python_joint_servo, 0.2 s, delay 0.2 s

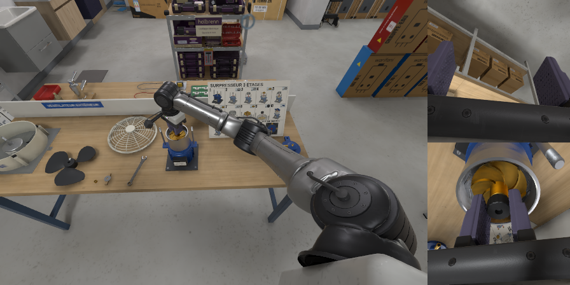R joints 44 41 -25 74 48 -106 109, 582 -454 225, 0 0 -100, 98 -21 0, 25. L joints 125 30 -109 76 -60 95 9, 580 194 589, 1 -2 -100, -56 -83 1, 94. Torso joints 462. Base. Head -62 52. Camera 195 -66 804, 29 -54 -79, -88 -47 0
right.servo_j([0.769, 0.717, -0.428, 1.291, 0.842, -1.845, 1.905])
right.gripper.move(0.025)
left.servo_j([2.187, 0.521, -1.910, 1.327, -1.051, 1.666, 0.157])
left.gripper.move(0.094)
torso.move(0.462)
base.move(0.000, 0.000, 0.000)
head.move(-1.086, 0.912)

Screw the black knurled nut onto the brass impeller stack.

right.servo_j([0.739, 0.655, -0.314, 1.284, 0.736, -1.891, 2.424])
right.gripper.move(0.000)
